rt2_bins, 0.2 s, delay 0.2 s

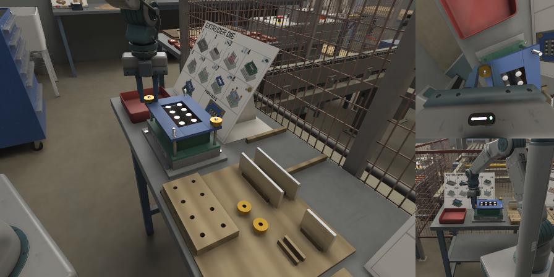R 533 130 116, -1 0 -100, 78 -63 -1, 27. Base. Camera 143 -404 427, 64 51 -57, 64 -76 3

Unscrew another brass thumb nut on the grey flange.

0 128 128 128 130 128 212 213 128 128 128
